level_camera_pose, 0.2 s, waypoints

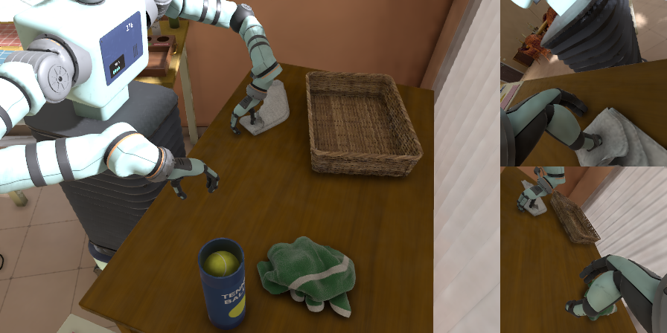R -114 564 499, 8 100 4, 92 -9 38, 44, tips 13 11 104, 18 68 105, 4 68 106. L -17 717 915, 12 99 8, 83 -14 55, 45, tips 13 -10 104, 18 -68 105, 3 -68 105. Base. Camera 1514, 0 70 71, 100 0 0
R471641375508600504592491538044t500500500i500500500m500500500 L496679479512599508583486555045t500500500i500500500m500500500 B500500500

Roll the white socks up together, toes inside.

R471641375508600504592491538045 L496679479512599508583486555046t500501500
